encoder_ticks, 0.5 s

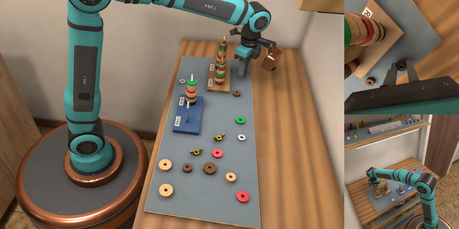R joints -21 8 104 0 69 56, 671 237 40, 0 0 -100, 57 82 0, 25. Camera 496 -712 712, -8 70 -71, 99 12 0
1805,2134,3227,2046,2828,2687,25

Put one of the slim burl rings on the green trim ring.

1830,2056,3177,2046,2956,2662,15
